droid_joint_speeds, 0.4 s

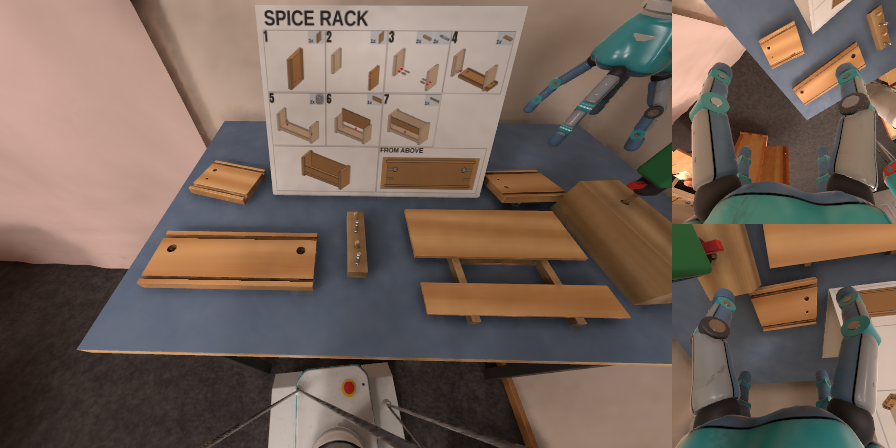R joints 74 75 -94 95 93 -63 3, 459 -416 151, 1 -2 -100, 85 53 0, 126, tips 0 -71 124, 73 0 123, 0 71 124, -73 0 123. L joints 83 53 -60 91 -86 101 -35, 495 223 350, 0 0 -100, 0 -100 0, 126, tips 0 73 123, 73 0 123, 0 -73 123, -73 0 123. Torso joints 543. Base. Head -5 52. Camera 151 -7 330, 61 -5 -79, -9 -100 0

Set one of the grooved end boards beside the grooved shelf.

[-0.04, -0.06, -0.01, -0.08, 0.01, 0.01, 0.15, 0.00, 0.000, -0.003, -0.001, 0.000, 0.000, 0.000, 0.000, 0.000, 0.000, 0.000, 0.000, 0.000, 0.00, 0.00, 0.00, 0.00, 0.00, 0.00, 0.00, 0.00, 0.000, 0.000, 0.000, 0.000, 0.000, 0.000, 0.000, 0.000, 0.000, 0.000, 0.000, 0.000, 0.000, 0.000, 0.000, 0.000, 0.00, 0.00]
